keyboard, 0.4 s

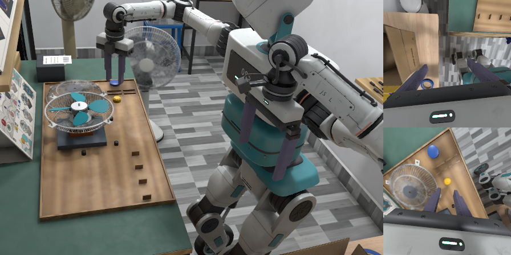R -218 745 1328, -1 100 0, 93 1 -37, 42. L 218 558 697, 0 100 0, -45 0 89, 128. Base. Camera 865, 6 58 81, 99 -10 0

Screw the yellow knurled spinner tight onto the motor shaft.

R> d4 f51 w12 q11
